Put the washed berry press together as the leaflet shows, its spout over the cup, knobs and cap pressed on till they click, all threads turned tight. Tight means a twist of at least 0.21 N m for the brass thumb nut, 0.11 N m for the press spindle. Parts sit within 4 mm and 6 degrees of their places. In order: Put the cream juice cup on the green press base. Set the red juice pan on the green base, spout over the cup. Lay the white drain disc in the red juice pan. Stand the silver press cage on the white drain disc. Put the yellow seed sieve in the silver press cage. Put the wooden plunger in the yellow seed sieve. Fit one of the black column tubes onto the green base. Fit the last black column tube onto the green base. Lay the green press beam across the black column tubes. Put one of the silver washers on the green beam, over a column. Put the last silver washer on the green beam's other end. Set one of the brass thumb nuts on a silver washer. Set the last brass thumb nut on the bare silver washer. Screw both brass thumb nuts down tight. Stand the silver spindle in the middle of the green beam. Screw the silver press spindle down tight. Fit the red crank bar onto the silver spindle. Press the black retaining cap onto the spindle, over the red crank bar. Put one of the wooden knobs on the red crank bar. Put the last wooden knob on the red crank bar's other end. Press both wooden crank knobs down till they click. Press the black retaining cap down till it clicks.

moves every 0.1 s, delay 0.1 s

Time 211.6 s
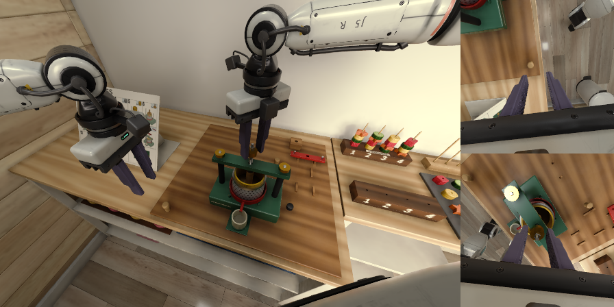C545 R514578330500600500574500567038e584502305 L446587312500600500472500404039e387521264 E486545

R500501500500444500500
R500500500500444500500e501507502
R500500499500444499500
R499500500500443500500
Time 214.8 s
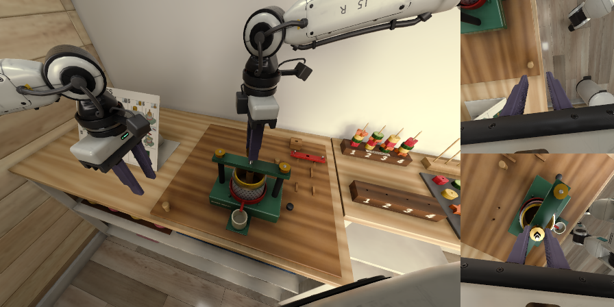C545 R514578330500600500499500400039e578488299 L446587312500600500472500404039e387521264 E486545

hold
hold
hold
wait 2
R500500500500475500500
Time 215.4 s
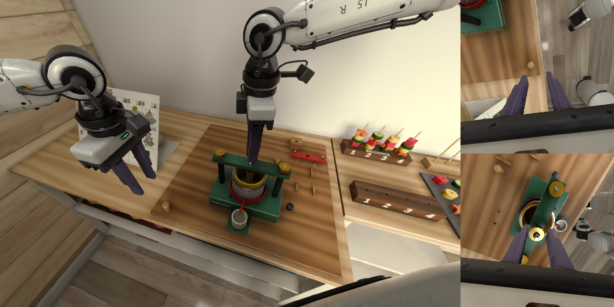C545 R514578330500600500497500400038e578488299 L446587312500600500472500404039e387521264 E486545

R500500500500451500500
R500500501500444500500e507511506
R500500501500444500500
R500500500500444500500
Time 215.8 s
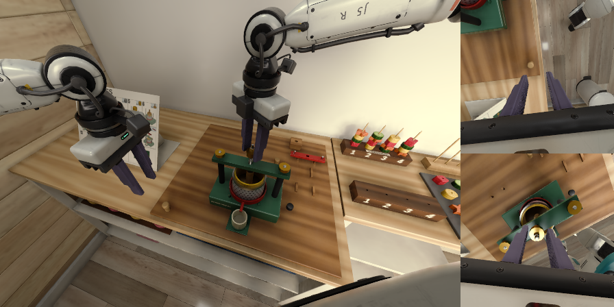C545 R514578330500600500570500429038e581494301 L446587312500600500472500404039e387521264 E486545

R500500500500443500500
R500500500500443500500
R500500500500444500500e504509503
R500500500500444500500
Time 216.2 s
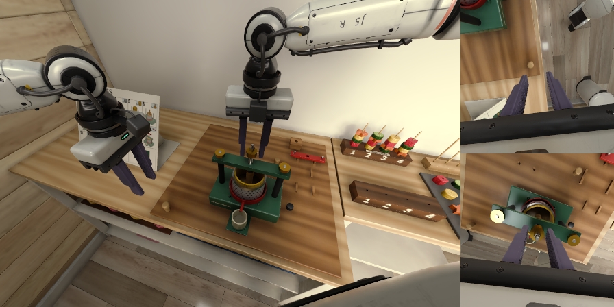C545 R514578330500600500600500508038e583499304 L446587312500600500472500404039e387521264 E486545

R500499500501443500500
R500500500500443500500
R500500500500444500500e503508503
R500500500500444500500
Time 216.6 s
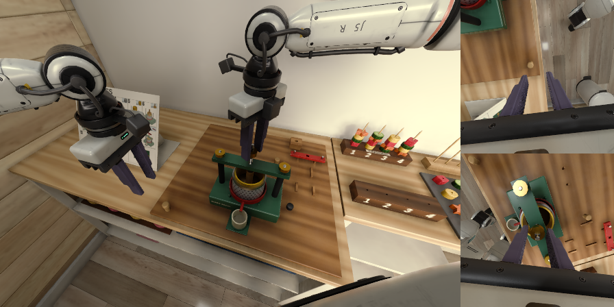C545 R514578330500600500558500581038e585504305 L446587312500600500472500404039e387521264 E486545

R500500500500444499500
R500501500500444499500
R500501501500443500500e501506502
R500500500500443500500
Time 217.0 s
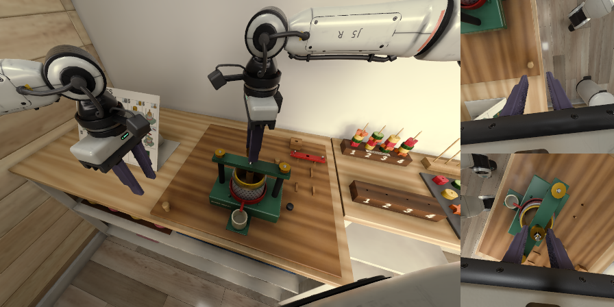C545 R514578330500600500475500597038e585507307 L446587312500600500472500404039e387521264 E486545

R500499500500447500478
R500500500500466499500
R500500500500486499500
R500500500500497500500
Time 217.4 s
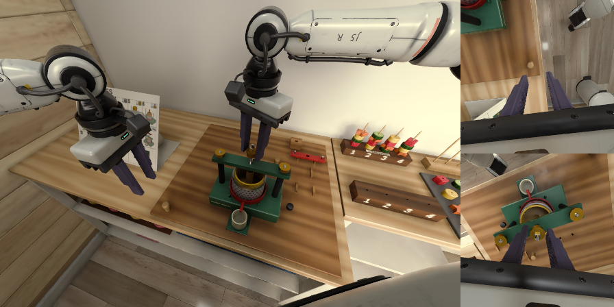C545 R514578330500600500429500570038e586510308 L446587312500600500472500404039e387521264 E486545

R500500500500501500500
R500500500500503500500
R500500500500507501500
R500500500500526501500
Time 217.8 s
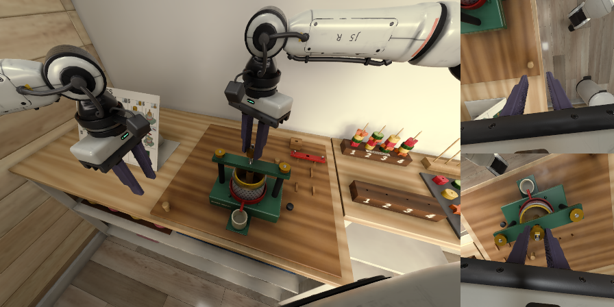C545 R514578330500600500433500574029e586510308 L446587312500600500472500404039e387521264 E486545

R500501500500546500500e499491497
R500501500500554500500
R500501500500556501500
R500501500500557501500
